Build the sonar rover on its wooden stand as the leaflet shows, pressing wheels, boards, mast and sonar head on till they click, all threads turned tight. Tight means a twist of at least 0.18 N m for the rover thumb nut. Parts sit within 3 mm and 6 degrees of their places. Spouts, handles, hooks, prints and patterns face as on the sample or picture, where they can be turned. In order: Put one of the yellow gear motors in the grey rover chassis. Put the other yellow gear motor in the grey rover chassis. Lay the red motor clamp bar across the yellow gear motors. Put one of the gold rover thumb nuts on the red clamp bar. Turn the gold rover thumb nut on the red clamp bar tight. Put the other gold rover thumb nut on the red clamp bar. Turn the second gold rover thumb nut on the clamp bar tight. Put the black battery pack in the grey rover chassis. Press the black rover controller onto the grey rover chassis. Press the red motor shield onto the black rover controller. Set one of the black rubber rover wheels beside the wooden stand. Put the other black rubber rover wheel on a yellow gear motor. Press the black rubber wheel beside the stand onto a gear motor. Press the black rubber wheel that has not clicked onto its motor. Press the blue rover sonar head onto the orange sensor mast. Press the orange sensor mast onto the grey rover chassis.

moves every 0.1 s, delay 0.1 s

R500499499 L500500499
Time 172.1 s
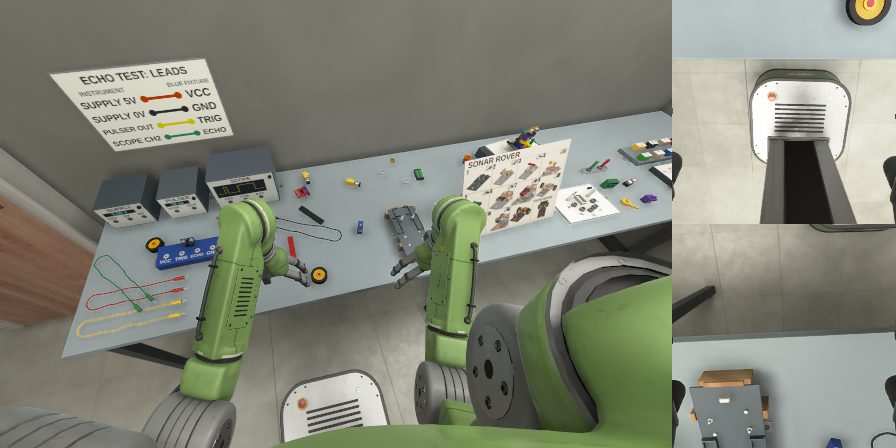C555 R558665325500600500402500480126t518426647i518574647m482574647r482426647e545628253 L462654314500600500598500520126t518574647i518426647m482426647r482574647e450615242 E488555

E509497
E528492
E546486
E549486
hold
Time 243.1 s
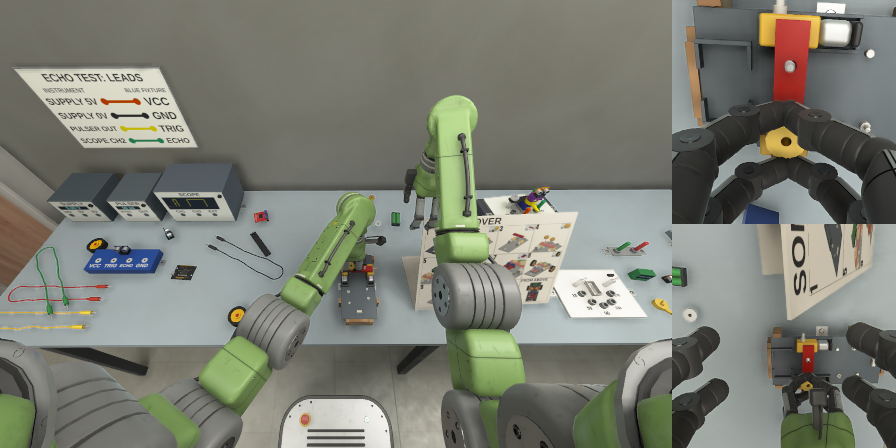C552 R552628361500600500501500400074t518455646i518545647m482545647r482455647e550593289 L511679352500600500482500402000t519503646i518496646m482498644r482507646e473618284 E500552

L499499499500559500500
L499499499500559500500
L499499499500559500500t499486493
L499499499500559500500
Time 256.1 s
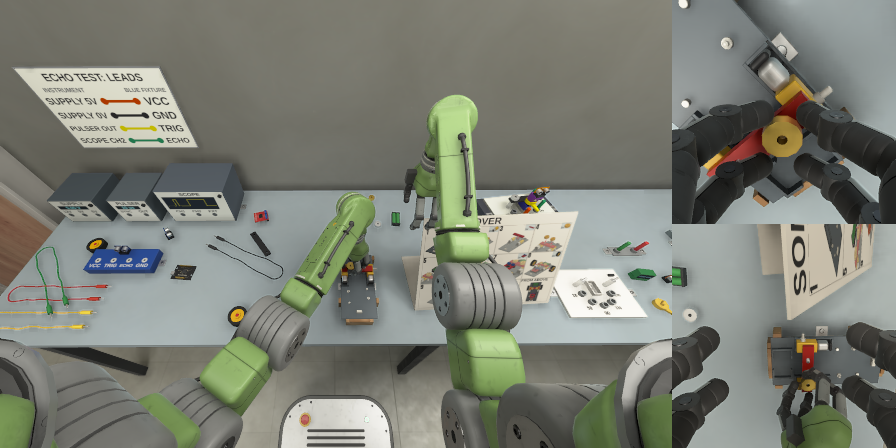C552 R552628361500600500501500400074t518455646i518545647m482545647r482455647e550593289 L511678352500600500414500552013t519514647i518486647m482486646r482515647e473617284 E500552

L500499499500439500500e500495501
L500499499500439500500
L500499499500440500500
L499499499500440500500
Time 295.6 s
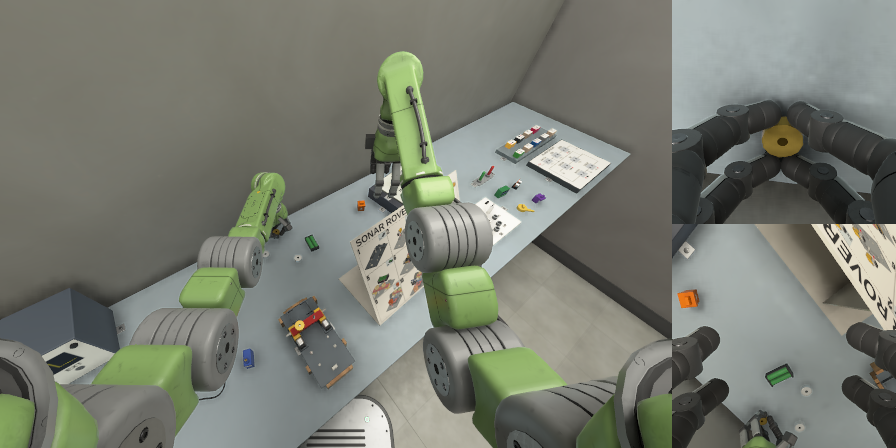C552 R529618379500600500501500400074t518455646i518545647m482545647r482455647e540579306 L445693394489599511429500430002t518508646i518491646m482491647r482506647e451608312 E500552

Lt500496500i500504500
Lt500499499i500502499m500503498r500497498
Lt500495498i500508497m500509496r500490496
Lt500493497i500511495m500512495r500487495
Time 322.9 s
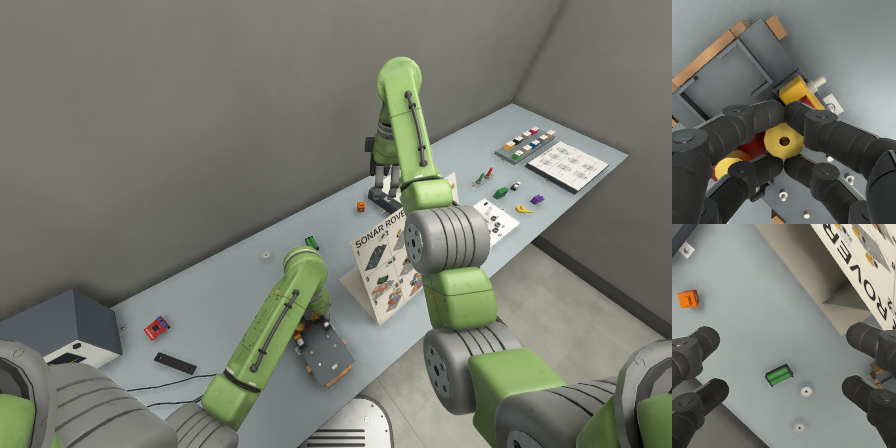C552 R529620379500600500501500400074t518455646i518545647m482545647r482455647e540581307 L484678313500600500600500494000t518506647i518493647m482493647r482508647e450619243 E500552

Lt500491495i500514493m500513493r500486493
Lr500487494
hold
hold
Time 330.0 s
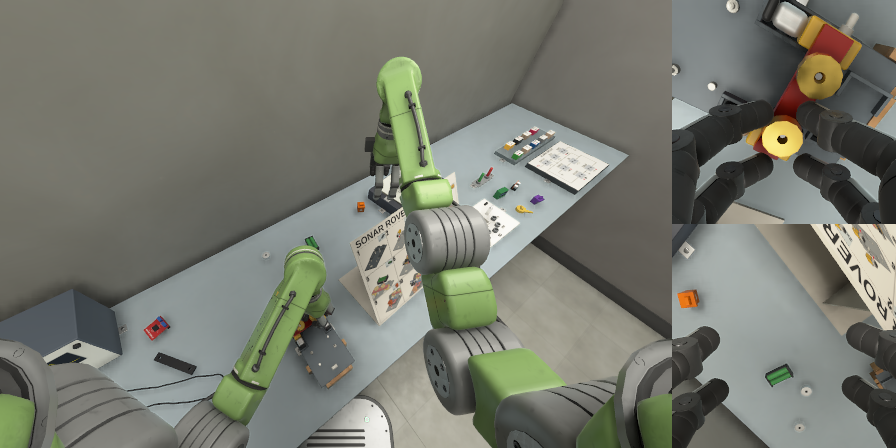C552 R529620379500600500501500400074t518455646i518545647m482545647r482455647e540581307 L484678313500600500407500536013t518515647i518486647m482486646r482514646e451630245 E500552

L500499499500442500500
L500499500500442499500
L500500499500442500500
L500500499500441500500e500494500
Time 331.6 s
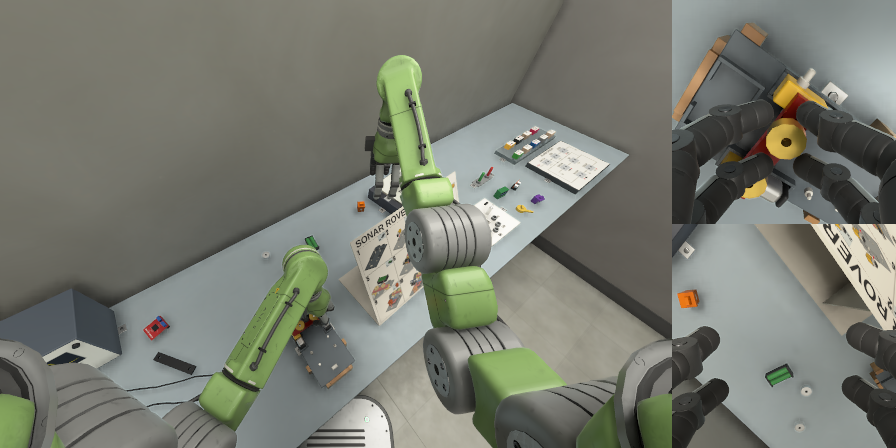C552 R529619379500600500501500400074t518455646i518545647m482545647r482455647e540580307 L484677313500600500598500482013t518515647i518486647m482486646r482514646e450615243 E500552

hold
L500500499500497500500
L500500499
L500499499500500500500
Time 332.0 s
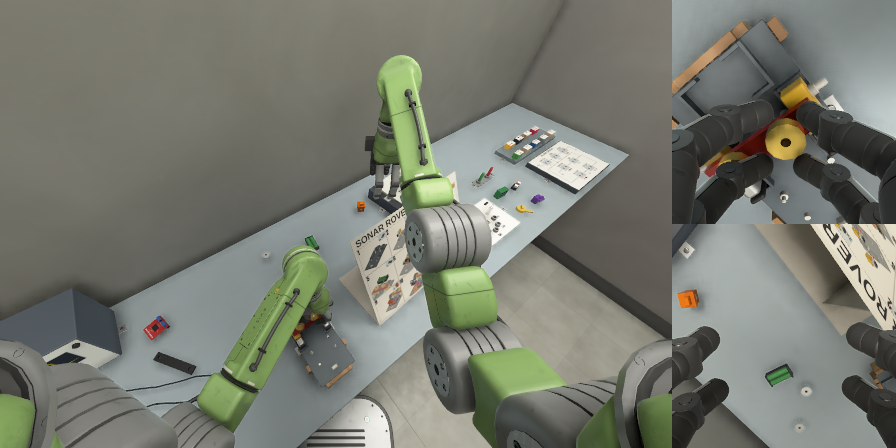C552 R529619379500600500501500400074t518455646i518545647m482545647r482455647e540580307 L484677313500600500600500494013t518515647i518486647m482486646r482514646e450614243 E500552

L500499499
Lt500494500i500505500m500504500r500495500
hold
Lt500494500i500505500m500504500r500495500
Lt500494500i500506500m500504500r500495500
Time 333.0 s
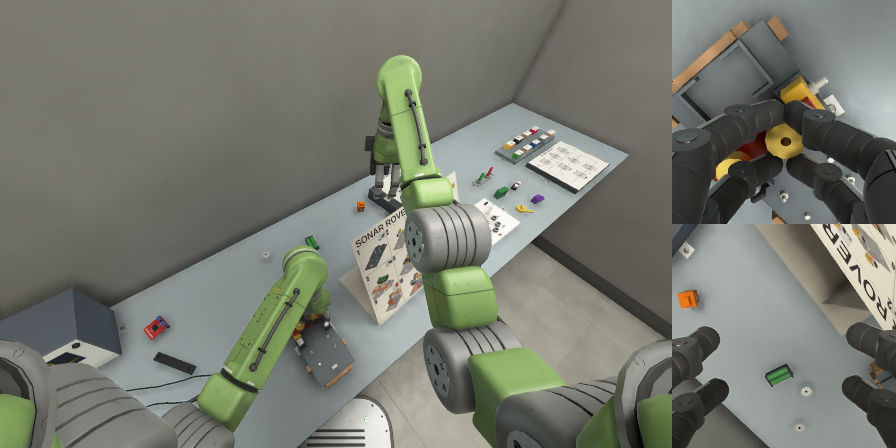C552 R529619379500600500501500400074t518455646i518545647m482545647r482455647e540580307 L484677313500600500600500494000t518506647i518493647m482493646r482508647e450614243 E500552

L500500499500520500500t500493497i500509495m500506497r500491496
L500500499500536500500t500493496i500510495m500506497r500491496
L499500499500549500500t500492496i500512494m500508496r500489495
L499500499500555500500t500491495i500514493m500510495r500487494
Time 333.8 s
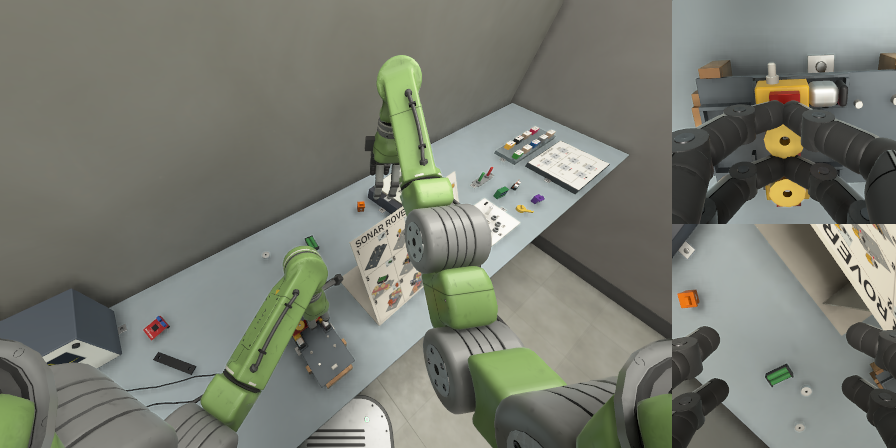C552 R529619379500600500501500400074t518455646i518545647m482545647r482455647e540580307 L484677313500600500533500406000t519505646i518494646m482495644r482506646e450619243 E500552

L500500499500558500500
L499499499500558500500
L499499499500558500500
L500500500500558500500
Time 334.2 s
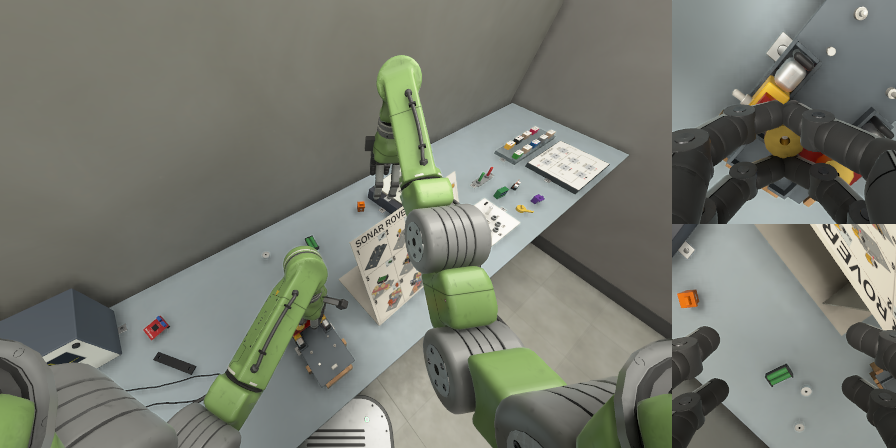C552 R529619379500600500501500400074t518455646i518545647m482545647r482455647e540580307 L484677313500600500454500411000t519504646i518494646m482495644r482506645e450623243 E500552

L500500500500558500500
L500499499500558500500
L499500499500559500500
L499500500500559500500
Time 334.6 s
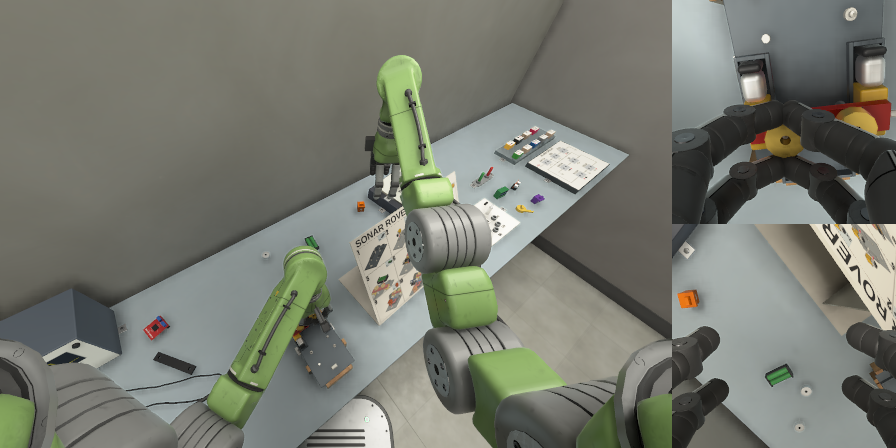C552 R529619379500600500501500400074t518455646i518545647m482545647r482455647e540580307 L484677313500600500403500474000t519504646i518494646m482495644r482506645e450626244 E500552

L499499500500559500500
L500499500500558500500
L500500500500558500500
L500500500500558500500
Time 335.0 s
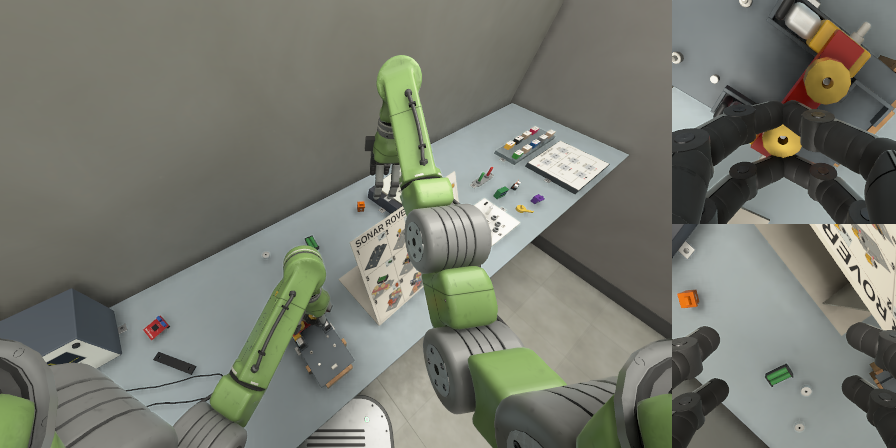C552 R529619379500600500501500400074t518455646i518545647m482545647r482455647e540580307 L484677313500600500416500554000t519504646i518494646m482495644r482506645e451629245 E500552

L500499499500558500500
L500499499501558500500
L500500499501558500500
L500500499500559500500
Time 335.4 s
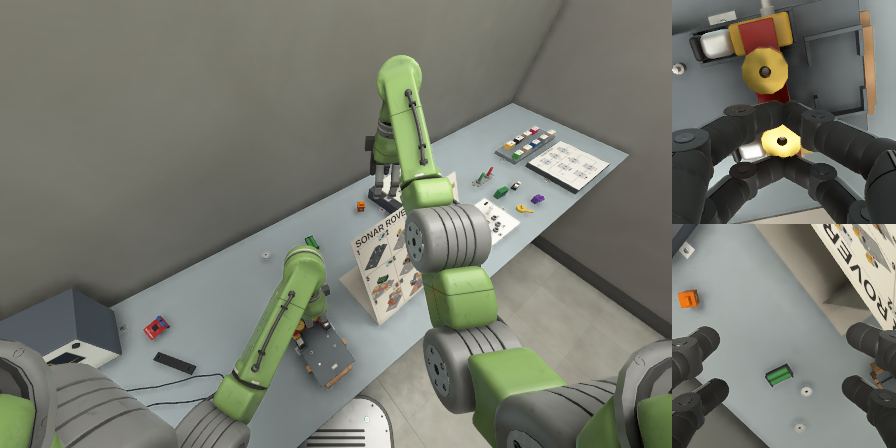C552 R529619379500600500501500400074t518455646i518545647m482545647r482455647e540580307 L484677313500600500482500598000t519504646i518494646m482495644r482506645e451632245 E500552

L500500499500558500500
L500500499500558500500
L500500499500558500500
L499499499500558500500
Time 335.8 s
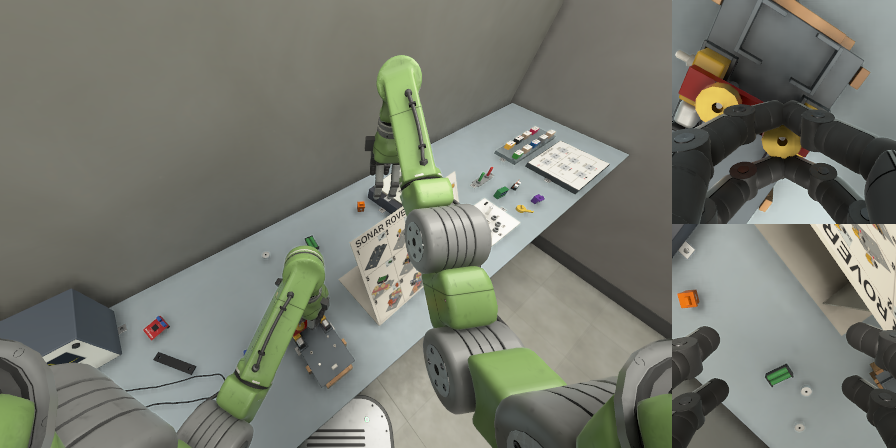C552 R529619379500600500501500400074t518455646i518545647m482545647r482455647e540580307 L484677313500600500560500580000t519504646i518494646m482495644r482506645e451635246 E500552

L499499499500559500500
L499500499501554500500
L500500499500544500500
L501500499500530500500
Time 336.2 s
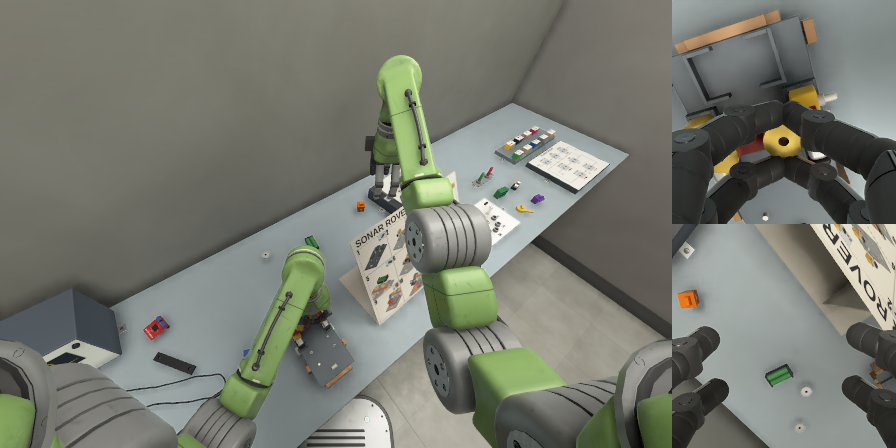C552 R529619379500600500501500400074t518455646i518545647m482545647r482455647e540580307 L484677312500600500599500514000t519504646i518494646m482495644r482506645e452639247 E500552

L501500500500514500500
hold
L500499499500500500500
hold
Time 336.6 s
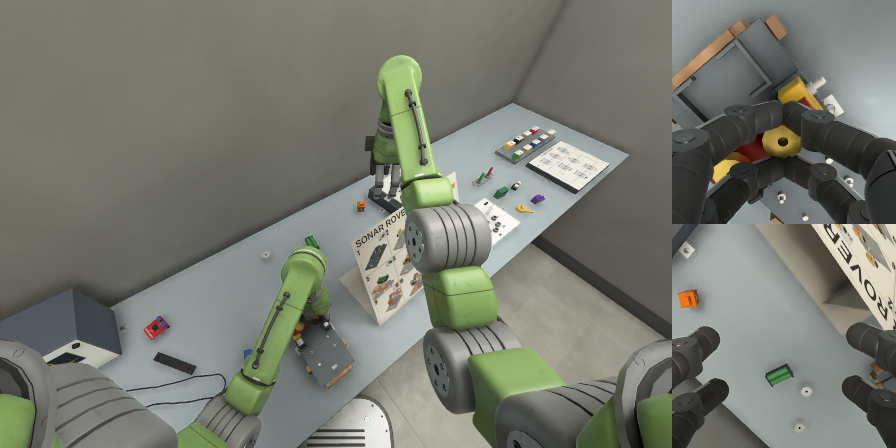C552 R529619379500600500501500400074t518455646i518545647m482545647r482455647e540580307 L484677312500600500600500495000t519504646i518494646m482495644r482506645e452642248 E500552

Lt500489495i500516492m500512494r500486493
Lt500491496i500514493m500510495r500488494
Lt500499498i500505496m500503498r500496497
Lt500507500i500495500m500494501r500505500
Lt500509500i500492500m500491502r500508501
Li500493501
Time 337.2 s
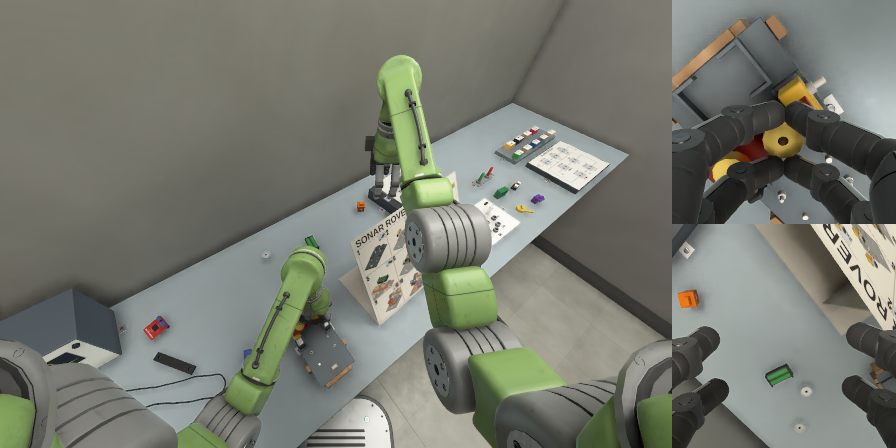C552 R529619379500600500501500400074t518455646i518545647m482545647r482455647e540580306 L484677312500600500600500495004t519510646i518490646m482490645r482509645e452642248 E500552

Lt500504501i500495501r500505501
hold
hold
L499499500500493500500
L499499500500480500500
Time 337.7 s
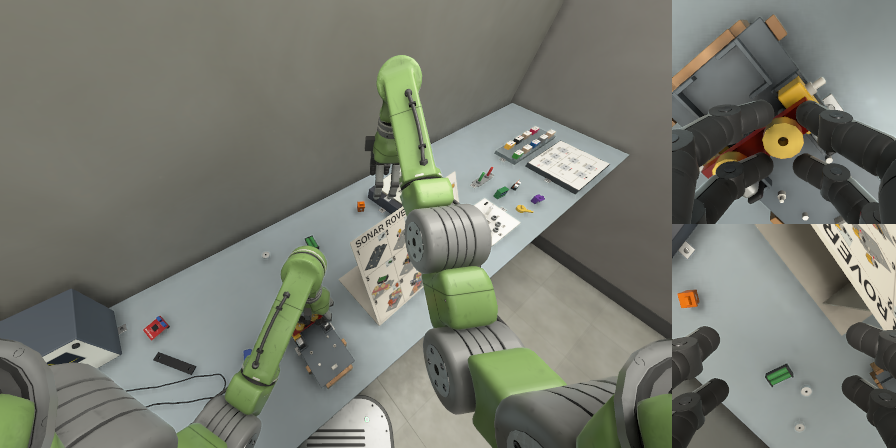C552 R529619379500600500501500400074t518455646i518545647m482545647r482455647e540580306 L484677312500600500600500495013t519514647i518486646m482486646r482514646e452642248 E500552

L499499499500464500500
L500499498500452500500
L500498499500445500500
L500499499500442500500
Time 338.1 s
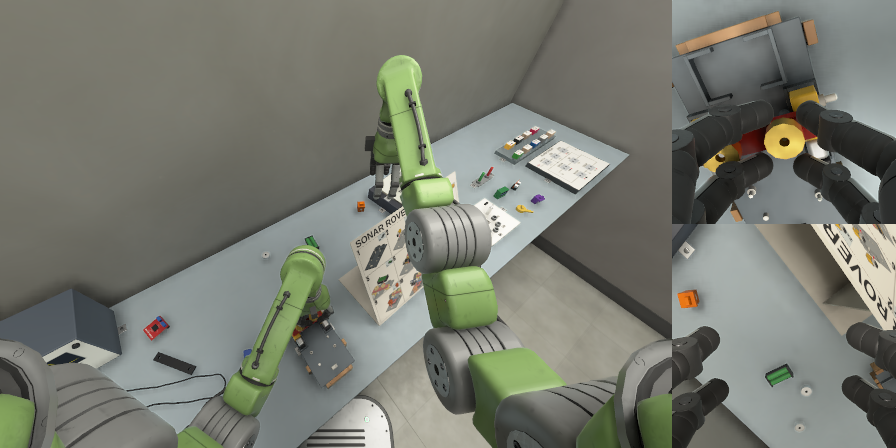C552 R529619379500600500501500400074t518455646i518545647m482545647r482455647e540580306 L484677313500600500588500548013t519514647i518486646m482486646r482514646e452639247 E500552

L500499499500442500500
L500500499500442500500
L500500499500442500500
L500500499500442501500
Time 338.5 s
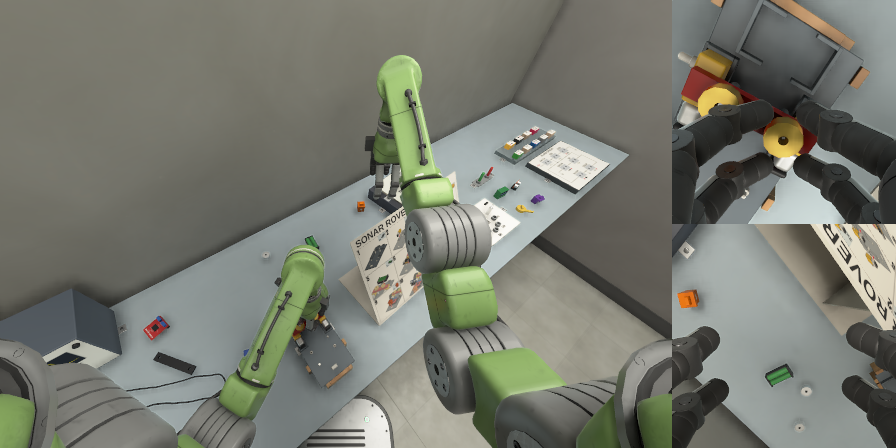C552 R529619379500600500501500400074t518455646i518545647m482545647r482455647e540580306 L484677313500600500524500597013t519514647i518486646m482486646r482514646e451635246 E500552

L500499499500442501500
L500499499500442500500
L500499499501442500500
L500500499500442500500
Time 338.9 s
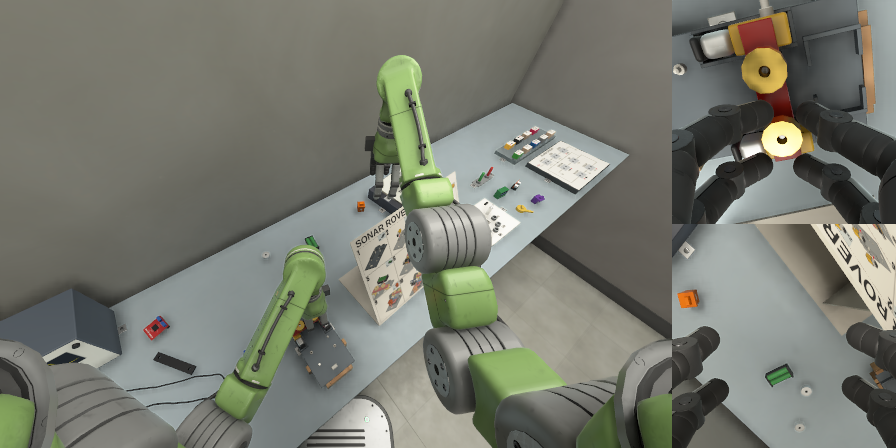C552 R529619379500600500501500400074t518455646i518545647m482545647r482455647e540580306 L484677313500600500445500584013t519514647i518486646m482486646r482514646e451631245 E500552

L500500499500442500500
L500499499500442500500
L500499499500442500500
L500499499500442500500
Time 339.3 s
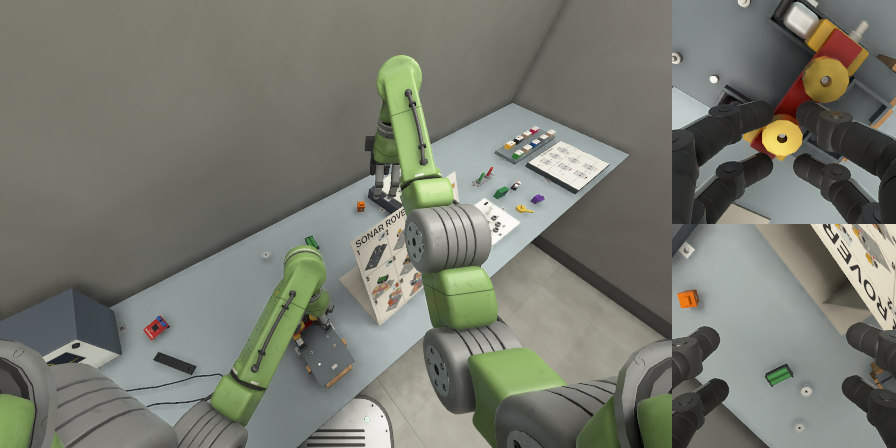C552 R529619379500600500501500400074t518455646i518545647m482545647r482455647e540580307 L484677313500600500401500517013t519514647i518486646m482486646r482514646e451627244 E500552

L500500499500442500500
L500500499500442500500
L500500499501442500500
L500499499501442500500e500495500
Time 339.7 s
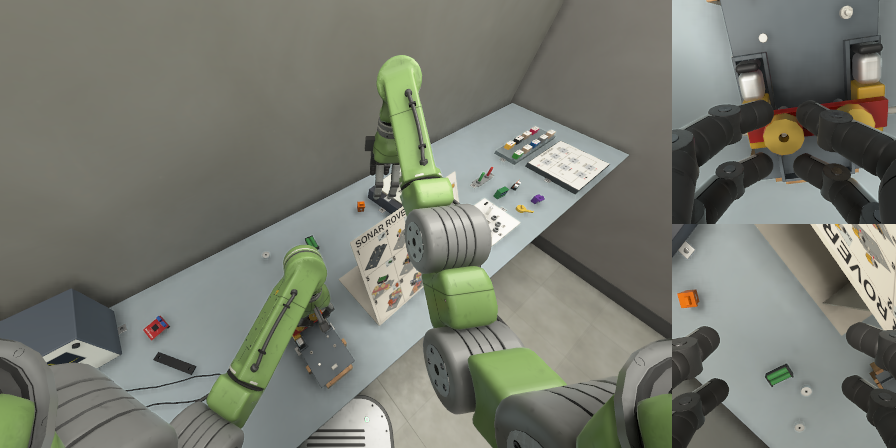C552 R529619379500600500501500400074t518455646i518545647m482545647r482455647e540580307 L484677313500600500421500438013t519514647i518486646m482486646r482514646e450622244 E500552

L500499499500442500500
L500499499500442500500
L500500499500442500500e500495500
L500500499500441500500e500500500
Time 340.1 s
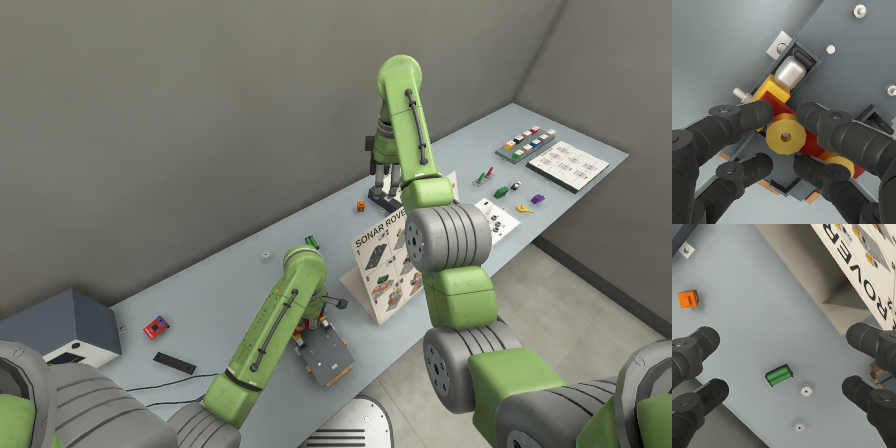C552 R529619379500600500501500400074t518455646i518545647m482545647r482455647e540580307 L484677313500600500492500400013t519514647i518486646m482486646r482514646e450620243 E500552

L500499500501441500500e500501501
Re500499501 L500499499501442500500e500503501
L501499499500442500500
L500499499500442500500
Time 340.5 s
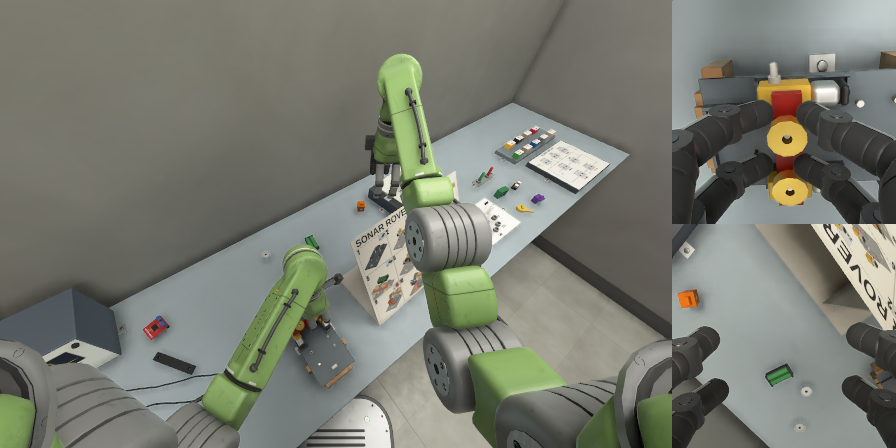C552 R529618379500600500501500400074t518455646i518545647m482545647r482455647e540579307 L484676313500600500568500426013t519514647i518486646m482486646r482514646e450619243 E500552

L500499499500447500500
L500500498500456500500
L500500499500470500500
L500500499500485500500
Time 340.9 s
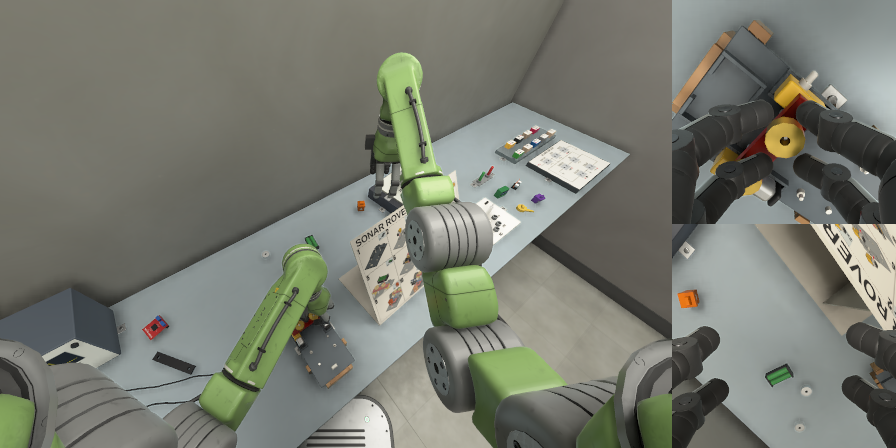C552 R529618379500600500501500400074t518455646i518545647m482545647r482455647e540579306 L484676313500600500599500487013t519514647i518486646m482486646r482514646e450616243 E500552

hold
hold
L500499499
hold
hold
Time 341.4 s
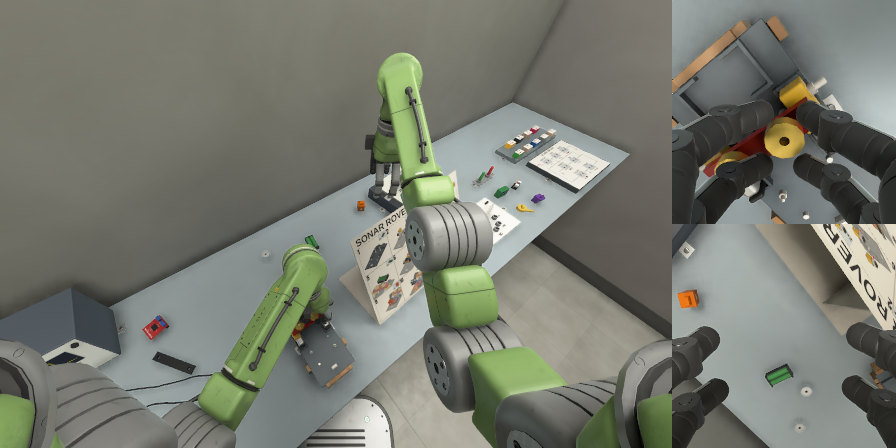C552 R529618379500600500501500400074t518455646i518545647m482545647r482455647e540579306 L484676313500600500600500494013t519514647i518486646m482486646r482514646e450615243 E500552

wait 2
Lt500494500i500505500m500504500r500496500
hold
Lt500494500i500505500m500505500r500495500
Lt500494500i500505500m500505500r500495500
Li500505500m500505500r500495500
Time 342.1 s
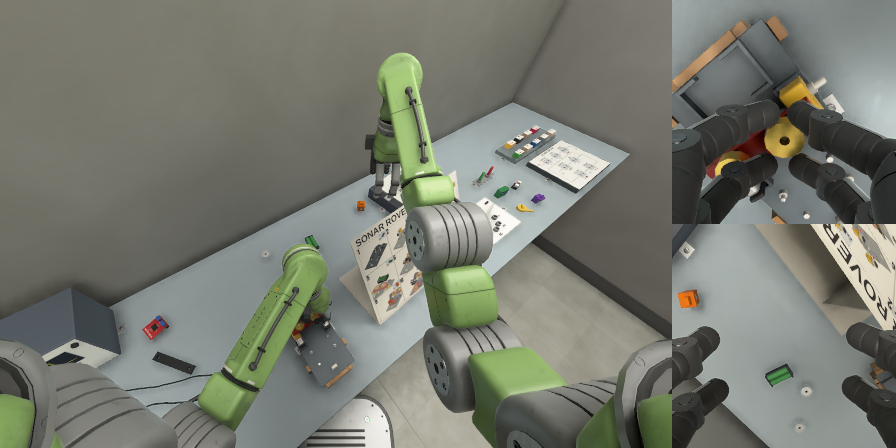C552 R529618379500600500501500400074t518455646i518545647m482545647r482455647e540579307 L484676313500600500600500494001t519508647i518490647m482490646r482510646e450615243 E500552

Li500505500m500505500r500495500
Lt500497499i500503499m500503499r500497499
L500500498501500500500t500496498i500505497m500504498r500496498
L500500498501507500500t500494497i500507496m500506497r500494497
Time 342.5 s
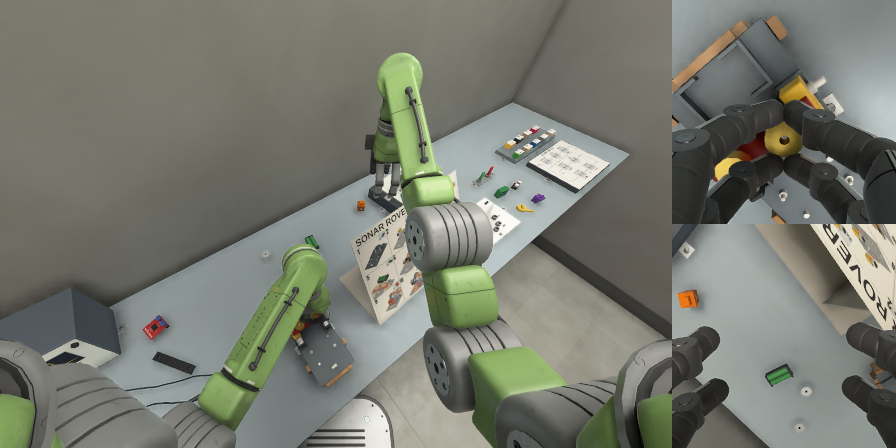C552 R529618379500600500501500400074t518455646i518545647m482545647r482455647e540579307 L484676313500600500600500494000t519506647i518493647m482493647r482507647e450615243 E500552

L500501499500521500500t500494498i500507497m500505498
L500501499500537500500t500491496i500512495m500510495r500489495
L499501499500549500500i500514494m500512495r500488495
L500501499500556500500t500489495i500516493m500513494r500486494
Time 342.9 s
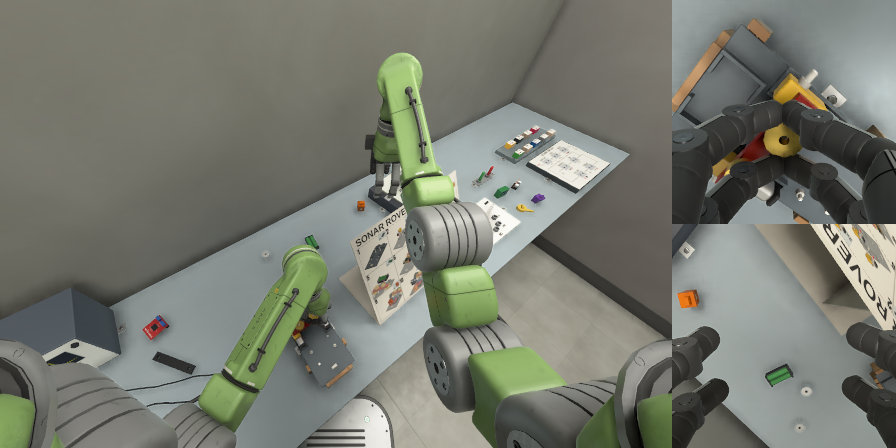C552 R529618379500600500501500400074t518455646i518545647m482545647r482455647e540579307 L484676312500600500591500459000t519504647i518493647m482495646r482506646e450617243 E500552

L500501499500559500500t500489494i500518492m500515493r500484492
L500501499500560500500t500487493i500519490m500516492r500482491
L500500499500559500500t500486493i500521489m500518491r500481490
L500500499500559500500
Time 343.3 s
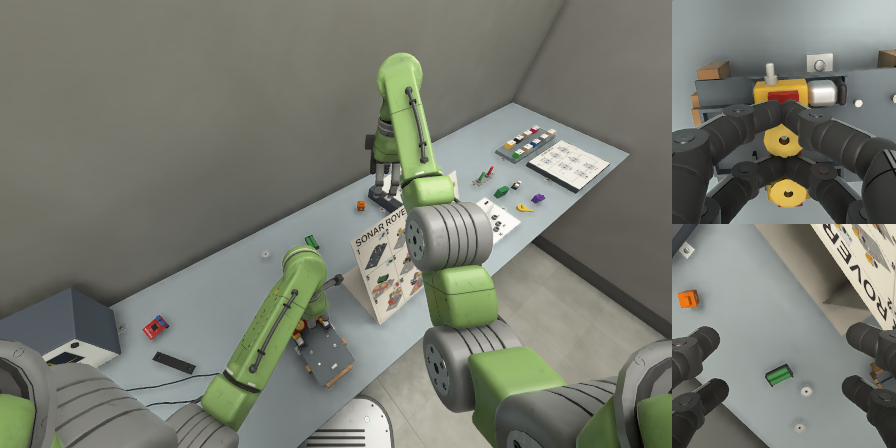C552 R529618379500600500501500400074t518455646i518545647m482545647r482455647e540579307 L484677312500600500531500405000t519503646i518493647m482495646r482506646e450620243 E500552

L500500499500560500500
L500500499500560500500
L500500499500560500500
L500500499500559500500
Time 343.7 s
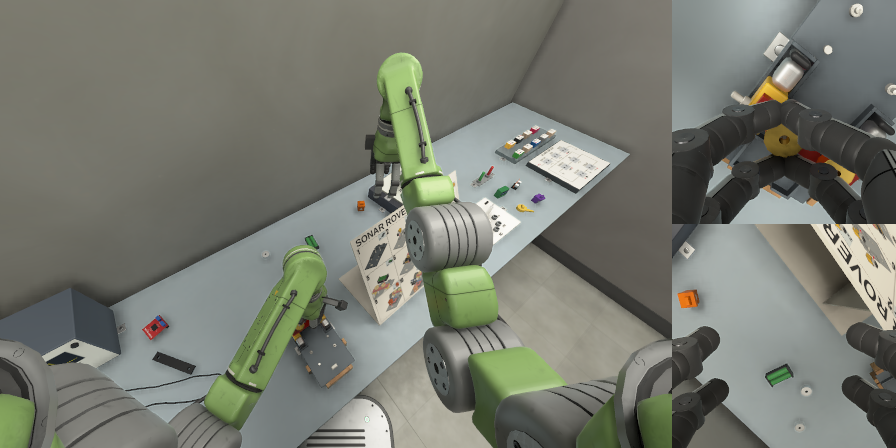C552 R529618379500600500501500400074t518455646i518545647m482545647r482455647e540579307 L484676312500600500450500414000t519503646i518493647m482495646r482506646e450624243 E500552

L500500499500559500500
L499500499500559500500
L499500499500559500500
L500500499500560500500
